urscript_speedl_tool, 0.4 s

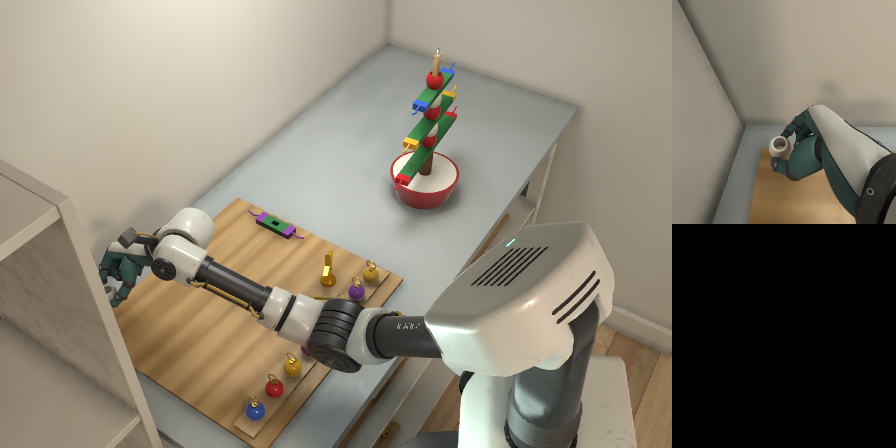R -421 977 813, -46 79 -41, -66 0 75, 18, tips 15 23 124, 16 69 126, 6 44 66, -9 40 58, -21 40 53. Base. Camera 1074, 0 70 71, 100 0 0

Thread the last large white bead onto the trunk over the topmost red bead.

speedl(in_tool([0.097, -0.032, -0.199, 0.05, 0.00, -0.07]), a=5)
rq_move(246)
set_thumb([0.000, 0.000, 0.000])
set_index([0.000, 0.000, 0.000])
set_middle([0.000, 0.003, -0.004])
set_ring([-0.002, 0.004, -0.003])
set_little([0.000, 0.000, 0.000])
set_base([0.000, 0.000, 0.000])
